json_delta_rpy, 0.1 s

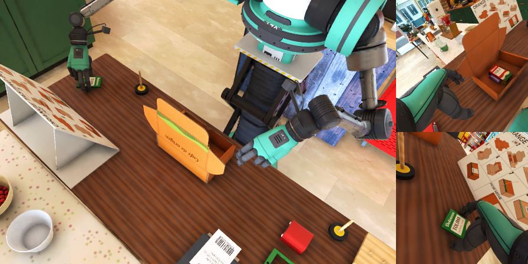R 472 -523 904, 1 1 -100, 73 68 2, 73, tips 15 2 124, 24 90 125, 6 90 125, -10 40 66, -21 39 60. L 435 180 1063, -10 -24 -97, -93 36 0, 72, tips 15 -3 124, 24 -90 126, 6 -90 125, -10 -40 66, -21 -39 59. Base. Camera 913 310 1750, -50 -34 -80, -63 78 6

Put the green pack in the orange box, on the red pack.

{"right": {"grip": 0.68, "thumb": {"thumb_x": 0.1, "thumb_y": 2.5, "thumb_z": -0.1}, "index": {"index_x": 0.0, "index_y": -3.0, "index_z": 0.0}, "middle": {"middle_x": 0.0, "middle_y": -2.6, "middle_z": 0.0}}}
